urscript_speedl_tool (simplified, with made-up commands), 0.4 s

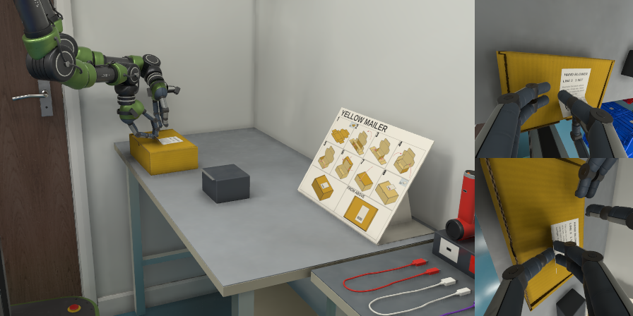R -296 519 1844, 56 79 26, 71 -62 34, 0, tips 0 -6 145, 12 6 147, -12 7 146. L -267 500 1938, 17 93 -31, 39 -36 -85, 12, tips 0 15 146, 12 -14 147, -12 -14 147. Base. Camera 1429, 0 31 95, 100 0 0

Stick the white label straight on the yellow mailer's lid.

right: speedl(in_tool([0.000, 0.000, 0.000, 0.00, -0.04, 0.05]), a=5)
right: rq_move(255)
right: set_thumb([0.000, 0.000, 0.000])
right: set_index([0.000, 0.000, 0.000])
right: set_middle([0.000, 0.000, 0.000])
left: speedl(in_tool([-0.007, 0.124, 0.075, 0.00, 0.00, 0.00]), a=5)
left: rq_move(231)
left: set_thumb([0.000, 0.000, 0.000])
left: set_index([0.000, 0.000, 0.000])
left: set_middle([0.000, 0.000, 0.000])
set_base([0.000, 0.000, 0.000])
